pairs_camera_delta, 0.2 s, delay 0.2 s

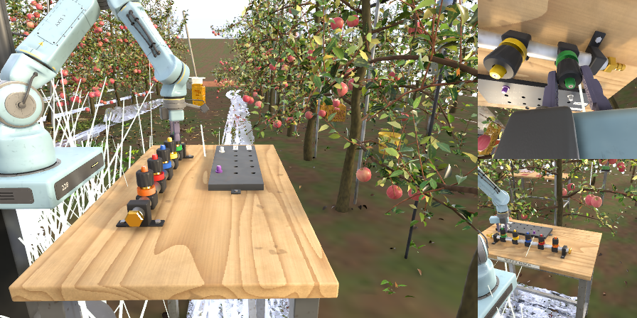R -194 -69 937, 0 95 30, -43 -27 86, 33. Camera 1155, 0 -95 -30

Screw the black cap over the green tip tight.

position x=+0 y=+0 z=-1 rotation rx=-0.1 ry=+0.1 rz=+0.1 grip=+11
